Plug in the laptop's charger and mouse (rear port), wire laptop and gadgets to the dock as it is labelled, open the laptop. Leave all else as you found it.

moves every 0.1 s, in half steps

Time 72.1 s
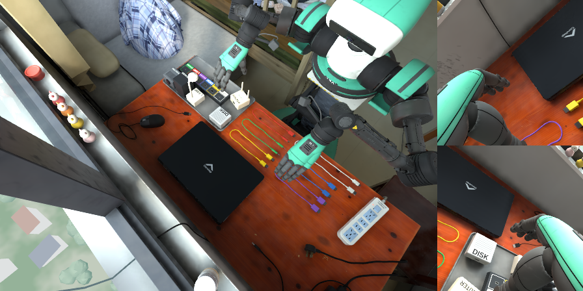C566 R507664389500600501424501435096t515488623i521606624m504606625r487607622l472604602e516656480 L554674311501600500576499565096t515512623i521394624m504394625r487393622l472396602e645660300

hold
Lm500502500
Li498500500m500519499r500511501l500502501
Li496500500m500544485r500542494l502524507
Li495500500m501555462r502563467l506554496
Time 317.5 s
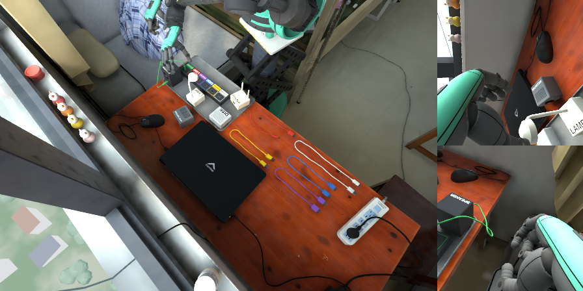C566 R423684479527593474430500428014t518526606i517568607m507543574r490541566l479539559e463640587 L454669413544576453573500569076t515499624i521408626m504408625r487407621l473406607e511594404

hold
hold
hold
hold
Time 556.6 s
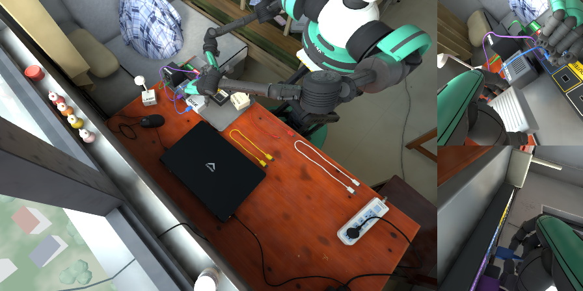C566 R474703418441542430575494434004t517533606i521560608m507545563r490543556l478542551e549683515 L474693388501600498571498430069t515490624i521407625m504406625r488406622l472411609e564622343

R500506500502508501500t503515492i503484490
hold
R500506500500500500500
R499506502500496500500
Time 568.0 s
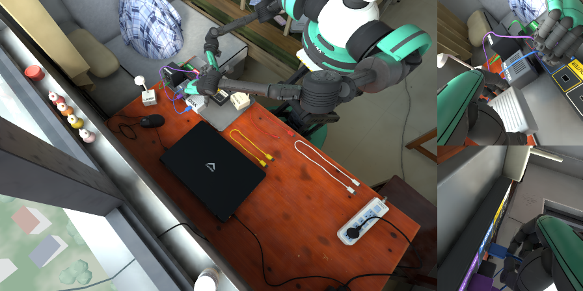C566 R473701417437541434571495430000t518536607i519554609m506543574r490541566l478539560e550683516 L474693389501600498571498430069t514490624i521407625m504406625r487406621l472411609e564622343

Rt501504497i501494496m500500497r500500497l501501498
R501500503t501506497i502493496
R503500503i501494497m500500497r500500497l501500497
R505502504m500500497r500500497l501500497
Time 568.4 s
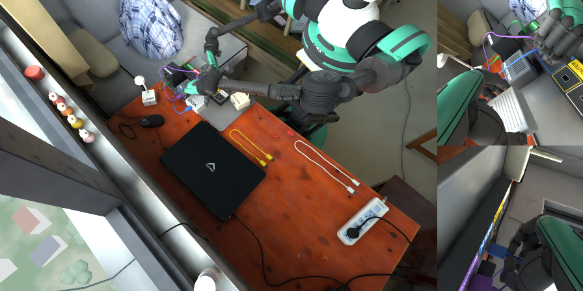C566 R473701417437541434571495430000t518537606i520553608m506543571r490541563l479540557e550683516 L474693389501600498571498430069t514490624i521407625m504406625r487406621l472411609e564622343

Rm500500497
Rm500500497r500500497l500500498
Rm500500497r500500497l500500498
hold
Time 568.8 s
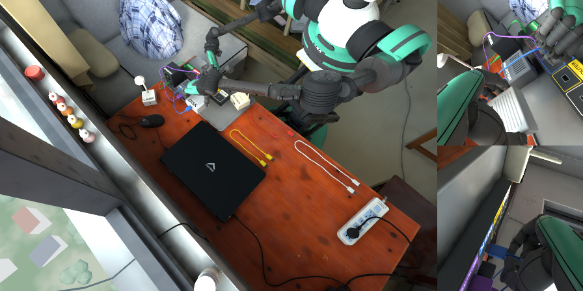C566 R474701417437541434571495430000t518537606i519553608m506543567r490541560l479539554e550683516 L474693389501600498571498430069t514490624i521407625m504406625r487406621l472411609e564622343

Rm500500497r500501497l500501498
hold
hold
Rt501507497i502493496m500501498r500501499l500501499
R500504500t501508496i502491495 Lt506441476
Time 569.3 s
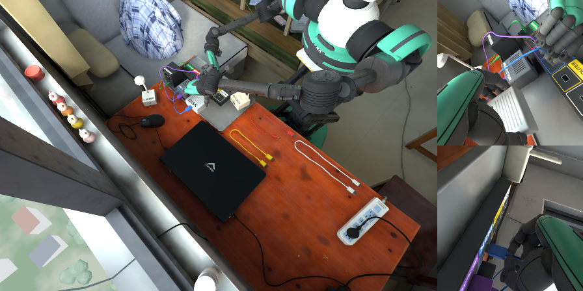C566 R474701417437541434571495430000t518538606i520553608m506544564r490542557l478541552e550683516 L474693389501600498571498430069t514490624i521407625m504406625r487406621l472411609e564622343

R500506500t501509496m500501499l500501499
R499508502r499501499
R499510502
R499510502
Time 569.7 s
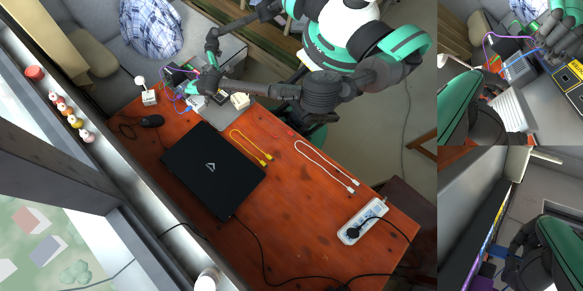C566 R474701417437541434571495430000t517539605i519553608m506544563r490543556l478542551e550683516 L474693388501600498571498430069t515490624i521407625m504406625r487406621l472411609e564622343

R499512502
R499514502
R499516502
R497516501
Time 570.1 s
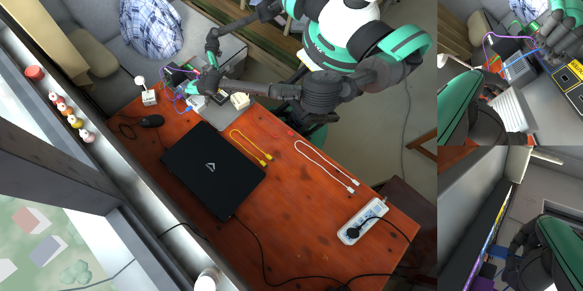C566 R474701417437540434571495430000t516539605i519553608m506544563r489543556l478542551e551683516 L474693388501600498571498430069t515490624i521407625m504406625r487406621l472411609e564622343

R497518503
hold
R499518502
R497518501
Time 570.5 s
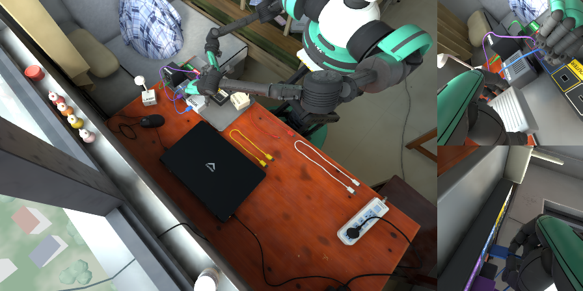C566 R474702417437541434571495430000t516539605i519553608m506544563r489543556l478542551e551683516 L474693388501600498571498430069t515490624i521407625m504406625r487406621l472411609e564622343

hold
hold
R499512502
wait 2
R499508502t502507497i502491495
R501506503t502502499i501497497m500500502r500499502l501499502
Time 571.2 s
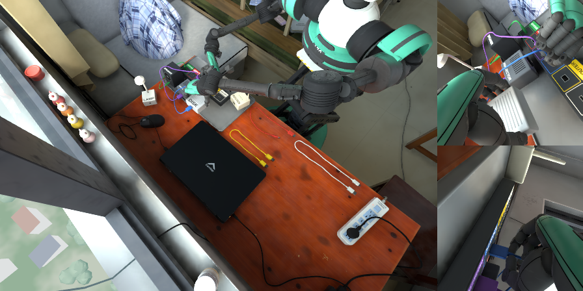C566 R474702417437541434571495430000t516539605i519553608m506544563r489543556l478542551e551683515 L474693389501600498571498430069t515490624i521407625m504406625r487406621l472411609e564622343

R502502501t501496501i499504499m500499508r501498506l501499503
R502500501t501494502i499508500m500500508l501498505
Rt501494502i499508501m500499508r500499504
Rt501495501m500500505
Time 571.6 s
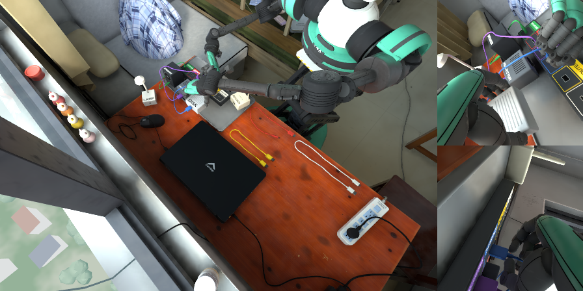C566 R474702418437541434571495430004t517534606i518560608m506544572r490541562l479540556e551683516 L474693389501600498571498430069t515490624i521407625m504406625r487406621l472411609e564622343

Rt501496500m500500502r500500502l500500502
R500498500i500500499m500500501r500500502
R502496501t500497500i500502500r500500502l500500502 L502496501
R510488509500504494500t499496500i499505500r500500502l500500502 L504490508
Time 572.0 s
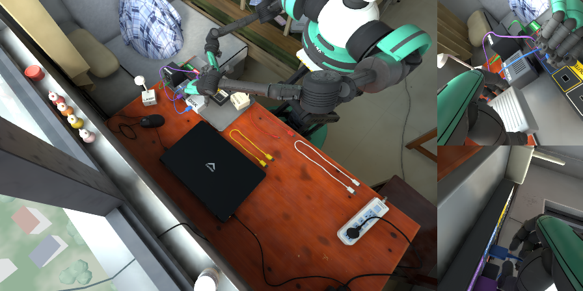C566 R474702418437541434571495430008t518530606i518563608m506543574r490540564l479539558e551683516 L474693389501600498571498430069t515490624i521407625m504406625r487406621l472411609e564622343

R519480520500508487500i499505500r500500502 L507482513
R518478522500514481500 L509476518
R513482519499518475500e509472530 L509478518
R508486513501522471500e501470530 L509488518
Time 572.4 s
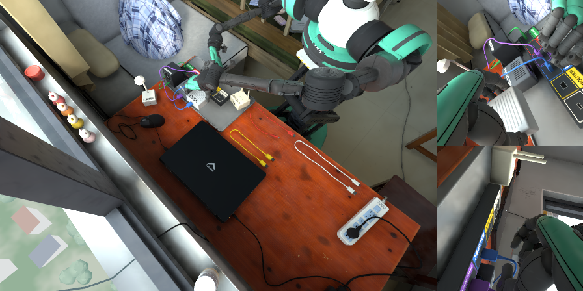C566 R477698422437549440563486423014t517527606i517567608m506543574r490540566l478539559e553679521 L475689392501600498571498430069t515490624i521407625m504406625r487406621l472411609e565618343

R507488511501522469500 L507500517
R505488510501522471500 L507514517
R503488509501522471500 L507518517
R501490509499522468500 L508522515
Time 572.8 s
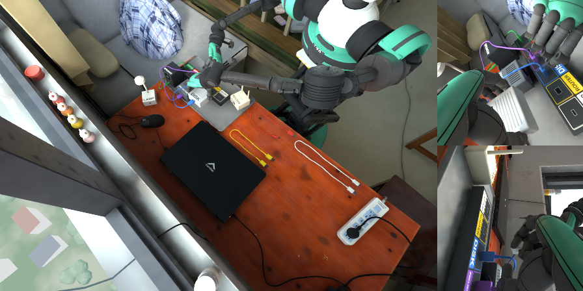C566 R478697425441564450545475414014t517527606i517568608m506543574r490540566l478539559e553673526 L477691395501600498571498430069t515490624i521407625m504406625r487406621l472411609e564618344

R501490509499522470500 L507520511
R501490509501522471500 L505522506
R502492507501520469500 L501522503
R500492506501520469500 L500520500
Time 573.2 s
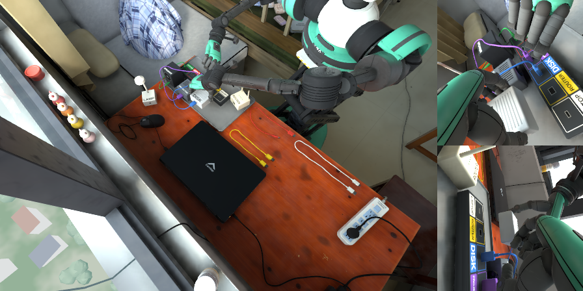C566 R479695427450576459525468409014t517527606i517568608m506543574r490540566l478539559e550667530 L477696397501600498571498430069t515490624i521407625m504406625r487406621l472411609e563620344

R500492508501522471500e484466512 L500518500
R500492508501522471500e486466512 L500512500
R500492508499522468500
R500492508499522468500
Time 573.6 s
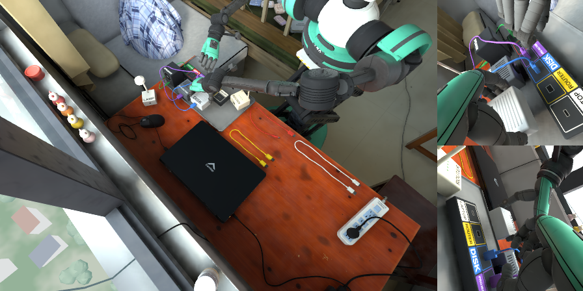C566 R479695428460585466506465406014t517527606i517568608m506543574r490540566l478539559e547661532 L477699397501600498571498430069t515490624i521407625m504406625r487406621l472411609e563622345

R498492508501522471500
R498492506501522471500
R498492508501522469500
R498494508501522469500
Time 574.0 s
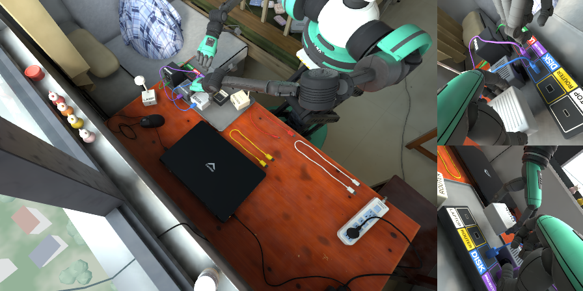C566 R479693430477594473480468407014t517527606i517568608m506543574r490540566l478539559e544656532 L477699397501600498571498430069t515490624i521407625m504406625r487406621l472411609e563622345

R498494508501522471500
R498494508499522470500
R498494508499522470500
R498496508501522469500
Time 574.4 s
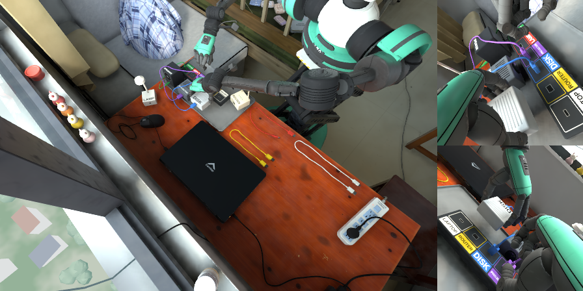C566 R479693432494597475459475412014t517527606i517568608m506543574r490540566l478539559e541653532 L477699397501600498571498430069t515490624i521407625m504406625r487406621l472411609e563622345

R498496508501522469500
R498494508501522471500
R497496510501522471500
R497496510501522471500e482470497
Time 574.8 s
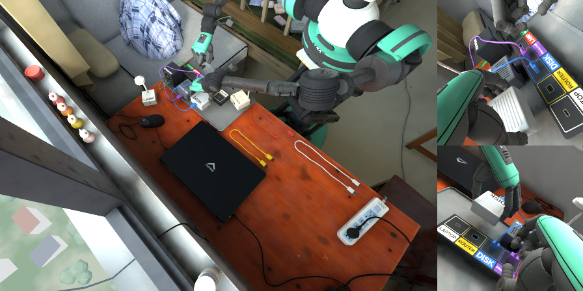C566 R479692434510597476443485419014t517527606i517568608m506543574r490540566l478539559e538648532 L477699397501600498571498430069t515490624i521407625m504406625r487406621l472411609e563622345

R500496508501520471500
R498496506499516477500
R498498506499512483500
R499498504501506490500
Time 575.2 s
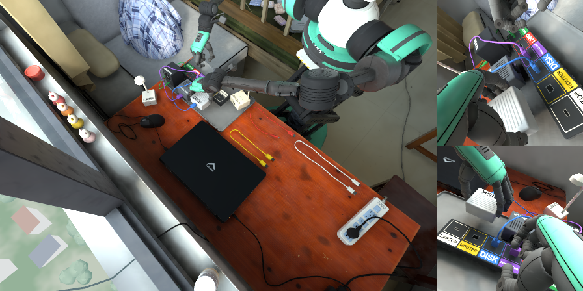C566 R479691435526593473431498428014t517527606i517568608m506543574r490540566l478539559e536644531 L477699397501600498571498430069t515490624i521407625m504406625r487406621l472411609e563622345

R501498503501502496500
hold
hold
L506506502
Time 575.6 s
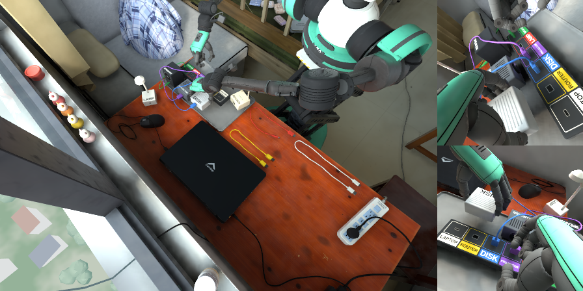C566 R479691435527593474430500429014t517527606i517568608m506543574r490540566l478539559e535643531 L477699397501600498571498430069t515490624i521407625m504406625r487406621l472411609e563622345

L509516505502500501500
L509526505
L506532502
L504528501
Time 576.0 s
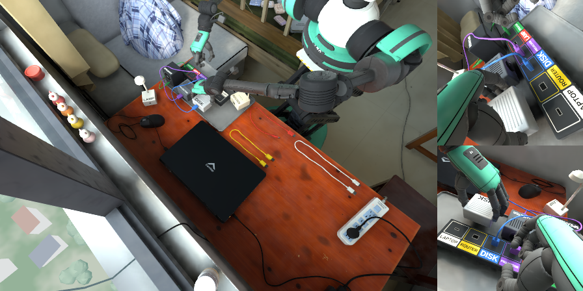C566 R479691435527593474430500429014t517527606i517568608m506543574r490540566l478539559e535643531 L479705397501600499571498430069t515490624i521407625m504406625r487406621l472411609e563624344

L501520503
L502514501
L500512500
L501508498
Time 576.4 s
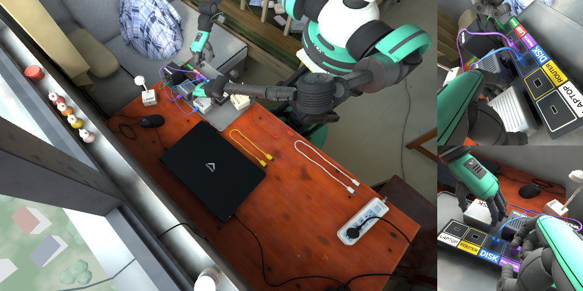C566 R479691435527593474430500429014t517527606i517568608m506543574r490540566l478539559e535643531 L479709398501600499571498430069t515490624i521407625m504406625r487406621l472411609e563626345

L500508500
L502508501
L502508501
L502510501
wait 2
L498498499500500500500
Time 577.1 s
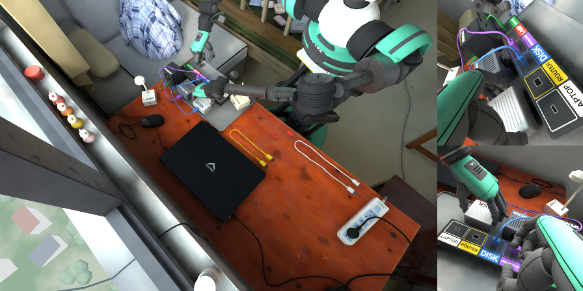C566 R479691435527593474430500429014t517527606i517568608m506543574r490540566l478539559e535643531 L479709398500600499572499430069t515490624i521407625m504406625r487406621l472411609e562627345

hold
hold
L502500501
hold
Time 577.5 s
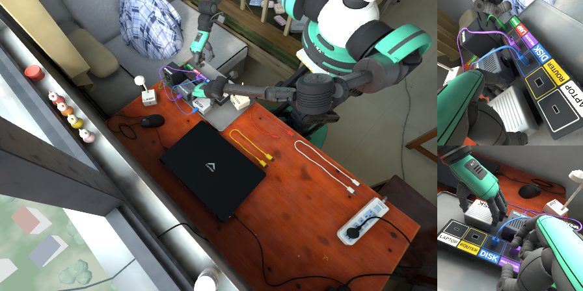C566 R479691435527593474430500429014t517527606i517568608m506543574r490540566l478539559e535643531 L478709398500600499572499430069t515490624i521407625m504406625r487406621l472411609e562627345

L500498500
hold
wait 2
Lt504450484i499531498m501516498r500508501
Lt501480498i500512501m500506500r500503500
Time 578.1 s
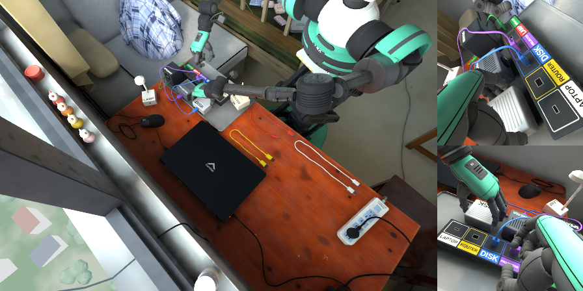C566 R479691435527593474430500429014t517527606i517568608m506543574r490540566l478539559e535643531 L478709397500600499571499430069t515490624i521407625m504406625r487406621l472411609e562627345

Lt500501500i500499500m500499500r500499500
Li500499500m500499500l500499500
Lt500501500i500498500m500498500r500498500l500498499
Lt500501499i500498500m500498500r500497500l500497499
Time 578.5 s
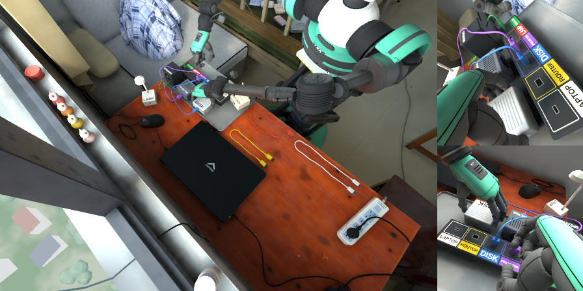C566 R479691435527593474430500429014t517527606i517568608m506543574r490540566l478539559e535643531 L478709398500600499571499430075t515494624i521404625m504404625r487404621l472410609e562627345

Lt500503499i500495500m500495500r500495500l500495498
Lt500510499i500492499m500490500r500492500l500492497
Lt500513500i500492499r500493500l500491496
Lt500508500r500495500l499493497
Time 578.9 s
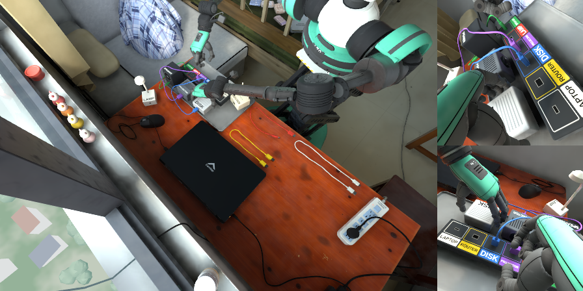C566 R479691435527593474430500429014t517527606i517568608m506543574r490540566l478539559e535643531 L478709397500600499572499430092t515503624i521396624m504395625r487396621l473404606e562627345

Li500499500m500499500r500499500l499497499
Lt500498501i500502501m500502500r500502500l500501500
Li500504501m500503500r500503500
Li500504501m500504500r500504500
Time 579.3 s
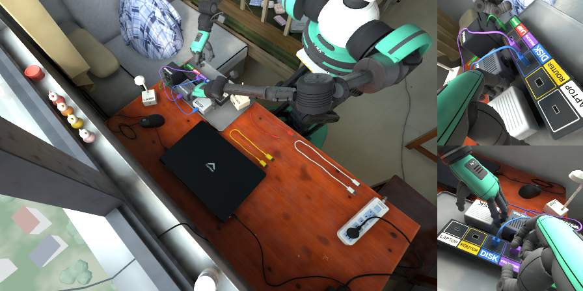C566 R479691435527593474430500429014t517527606i517568608m506543574r490540566l478539559e535643531 L478709397500600499572499430094t515505624i521396625m504396625r487397621l473402605e562627345

Li500504501m500504500r500504500
Li500504500m500505500r500504500
Li500504500m500505500r500503500
hold
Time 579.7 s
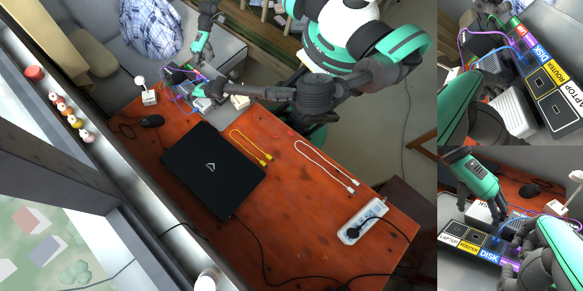C566 R479691435527593474430500429014t517527606i517568608m506543574r490540566l478539559e535643531 L478709397500600499572499430087t515504625i521402626m504401625r487401621l473402605e562627345

L502500501e502514492
Le504528487
Le507536483
Le506540487
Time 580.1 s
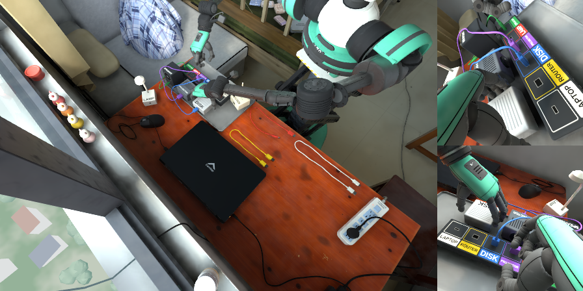C566 R479691435527593474430500429014t517527606i517568608m506543574r490540566l478539559e535643531 L478709398500600499571499430086t515504625i521403625m504403625r487402621l473402605e563632343

L501500498e508542488
Le504530493
hold
hold
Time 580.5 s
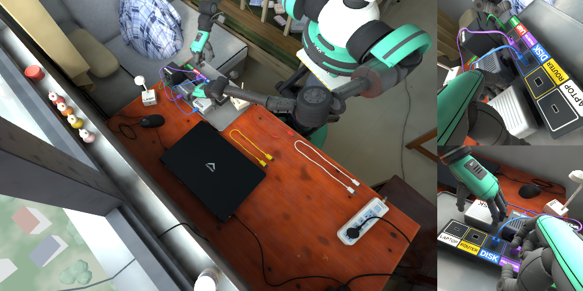C566 R479691435527593474430500429014t517527606i517568608m506543574r490540566l478539559e535643531 L478709397500600499571499430086t515504625i521403625m504403625r487402621l473402605e565638341

hold
R504490493 L502478501t500497500i500504500m500504500r500504500l500503502
R508480488 L504452501t500496500
R508472488 L504420499498502499500i501500500m501500500
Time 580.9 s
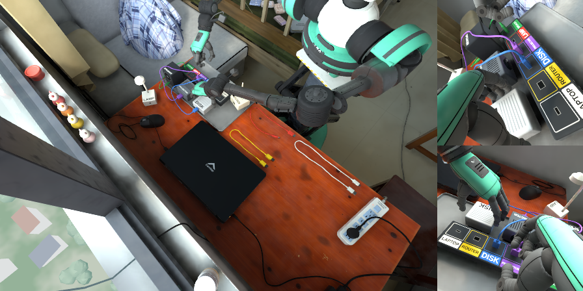C566 R479689434527593474430500429014t517527606i517568608m506543574r490540566l478539559e535642531 L479704398500600499571499430081t515501625i521406625m504405625r487405621l472404606e565635340

R508472488 L504406499496506501500t500491501i500505501m500503500
R509468484 L501418496490516505500t501479500i500512501m500506500
R510464482 L501446496485528508500t500498500i500502500m500501500
R510462480500502500500e490450497 L502466494482532509500t500508499i500496499
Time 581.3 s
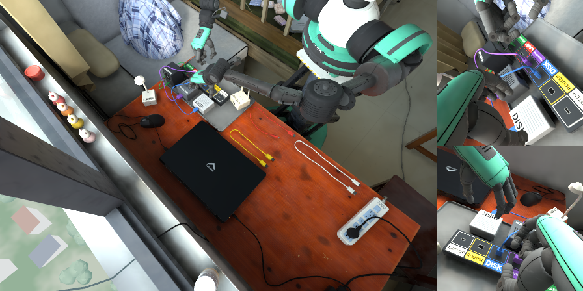C566 R481684432527593474430500429014t517527606i517568608m506543574r490540566l478539559e533636531 L479690397497600494565497424061t516488625i521413626m504409625r487406621l473405607e566627339

R511460478e493440496 L502478492480532511500m500497500
R513458479e489440495 L502484492480532511500
R513456479 L502488492480532511500
R513456479 L502488494482532511500
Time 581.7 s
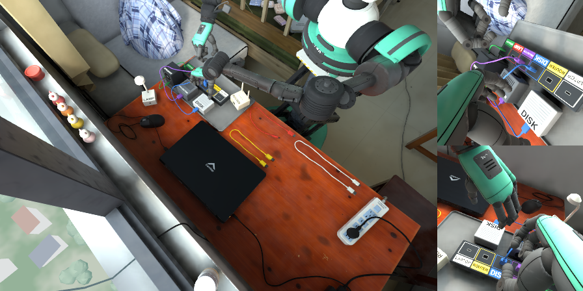C566 R484674427527593474429500429014t517527606i517568608m506543574r490540566l478539559e531624530 L479684395485597480544489411078t515500625i521407625m504407625r487406621l473405607e565625340

R513458479 L502492494482532511500
R510460480 L502494492480532511500
R510464482 L503494490480532511500
R509470484 L502494492480532511500
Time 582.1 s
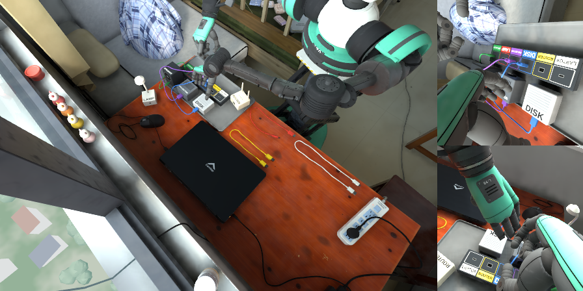C566 R486666423527593474429500429014t517527606i517568608m506543574r490540566l478539559e530616527 L479683393472592472523478405078t515500625i521407625m504407625r487406621l473405607e565624340

R508474488 L502494492480532511500
R507478490 L502496492480532511500
R505480491 L503498490482532511500
R504488493500502500500 L503498490482532509500
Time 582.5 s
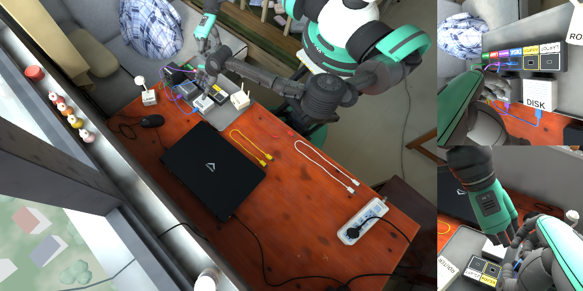C566 R487661420527593474429500429014t517527606i517568608m506543574r490540566l478539559e530612526 L479682391458585468502466406078t515500625i521407625m504407625r487406621l473405607e566622339

L503496490481532509500
L503496490481532509500
L503496490481532509500
L503496490481532509500
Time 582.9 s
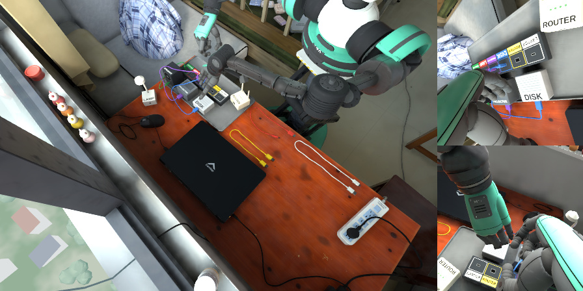C566 R488661420527593474429500430014t517527606i517568608m506543574r490540566l478539559e530611526 L479681389447578469485455412078t515500625i521407625m504407625r487406621l473405607e566621338

L502496488481532509500
L502496488481532509500
L501496490481532507500
L501496490481532507500
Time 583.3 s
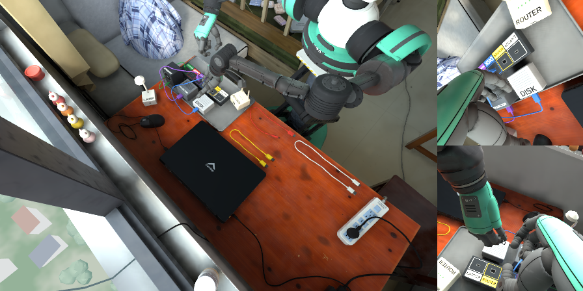C566 R488661420526593474429500430014t517527606i517568608m506543574r490540566l478539559e530611526 L479680387434570473467440427078t515500625i521407625m504407625r487406621l473405607e567620337

L504496489481534507500
L504496489481534507500
L502496488481532507500
L500494487479532506500
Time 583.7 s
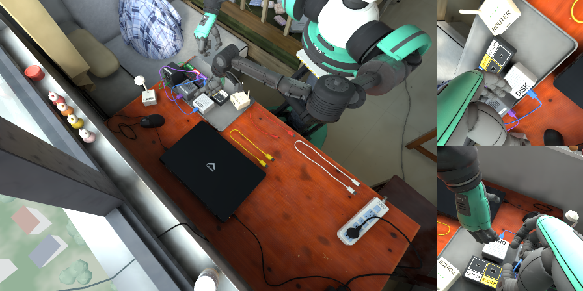C566 R488661420526593473429500430014t517527606i517568608m506543574r490540566l478539559e530611526 L479679385426564481455431443078t515500625i521407625m504407625r487406621l473405607e568619336

L500494487479532506500
L499496489480532504500
L501496490480534504500
L502496488480534504500
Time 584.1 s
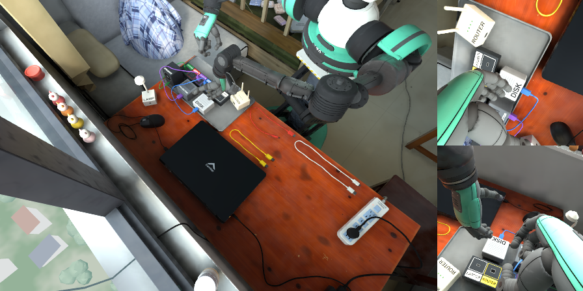C566 R488661420527593473429500430014t517527606i517568608m506543574r490540566l478539559e530611526 L478678383419558492446421469078t515500625i521407625m504407625r487406621l473405607e569618335

L500496487480532504500
L500494487480532504500
L500494487480532504500
L500494487480532504500
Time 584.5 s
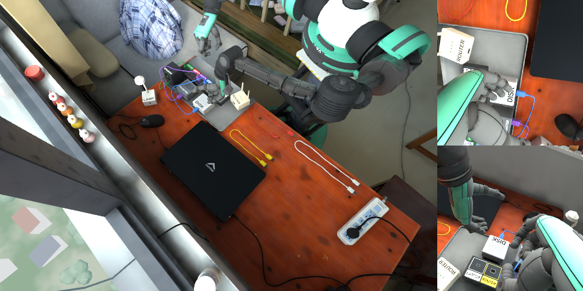C566 R488661420527593473429500430014t517527606i517568608m506543574r490540566l478539559e530611526 L478677381417556503444417491078t515500625i521407625m504407625r487406621l473405607e570617333

L500494487480534502500
L500494487480534502500
L498494487479532502500
L498494487479532502500
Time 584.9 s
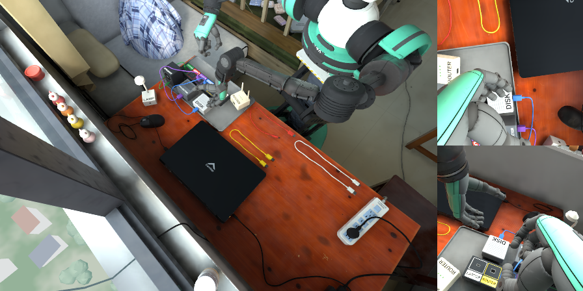C566 R488661420526593474429500430014t517527606i517568608m506543574r490540566l478539559e530611526 L478676378419556516448417520078t515500625i521407625m504407625r487406621l473405607e571616332

L499494489481530500500e501486503
L500496494487518500500
hold
hold
